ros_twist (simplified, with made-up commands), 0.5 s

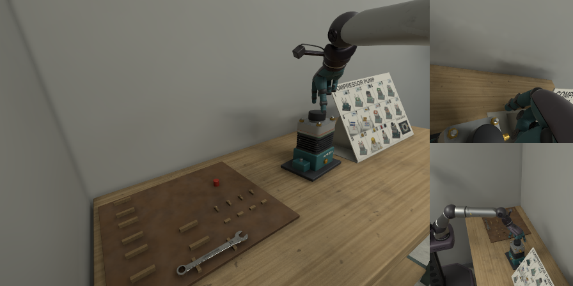R 614 -387 231, 0 0 -100, 77 -64 0, 72, tips 15 -12 123, 15 106 123, 6 43 75, -10 40 66, -21 39 60. Base. Camera 178 225 417, 82 -41 -40, -48 -87 -9

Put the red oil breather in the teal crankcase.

twist: {linear: {x: 0.030, y: 0.168, z: 0.003}, angular: {x: 0.00, y: 0.00, z: 0.06}}
gripper: {position: 0.030}
thumb: {thumb_x: 0.000, thumb_y: 0.059, thumb_z: 0.003}
index: {index_x: 0.000, index_y: -0.060, index_z: 0.004}
middle: {middle_x: 0.000, middle_y: 0.000, middle_z: 0.000}
ring: {ring_x: 0.000, ring_y: 0.000, ring_z: 0.000}
little: {little_x: 0.000, little_y: 0.000, little_z: 0.000}
cmd_vel: {linear: {x: 0.000, y: 0.000}, angular: {z: 0.000}}
